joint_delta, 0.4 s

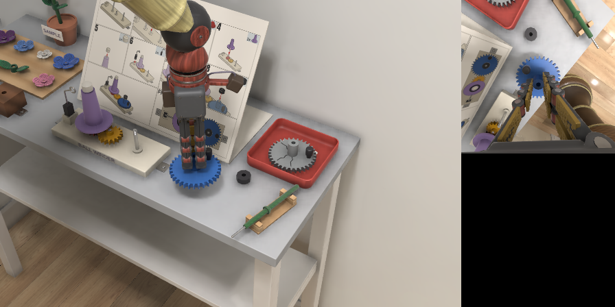R joints 31 27 31 83 -1 39 -147, 557 -315 93, -1 -1 -100, -89 -45 1, 20. Torso joints 254. Base. Camera -199 -692 873, 68 27 -68, 37 -93 0

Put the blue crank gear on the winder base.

R420446493535505531560490 B500500500
